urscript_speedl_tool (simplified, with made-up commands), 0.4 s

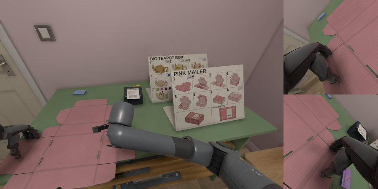R -92 467 341, 7 99 -12, -26 14 96, 81, tips 17 -2 124, 28 96 125, 6 95 124, -17 96 121. L -497 467 291, -2 99 -13, 11 -13 -99, 80, tips 17 2 123, 28 -95 125, 6 -95 125, -17 -95 121. Base. Camera 1291, 0 57 82, 100 0 0

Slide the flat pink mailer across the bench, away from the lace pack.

right: speedl(in_tool([0.013, -0.061, 0.007, 0.00, -0.02, -0.14]), a=5)
right: rq_move(42)
right: set_thumb([0.000, 0.000, 0.000])
right: set_index([0.000, 0.000, 0.000])
right: set_middle([0.000, 0.000, 0.000])
right: set_ring([0.000, 0.000, 0.000])
left: speedl(in_tool([-0.003, 0.125, 0.013, -0.01, 0.02, -0.15]), a=5)
left: rq_move(42)
left: set_thumb([0.000, 0.000, 0.000])
left: set_index([0.000, -0.001, -0.003])
left: set_middle([0.000, 0.000, 0.000])
left: set_ring([0.000, 0.000, 0.000])
set_base([0.000, 0.000, 0.000])
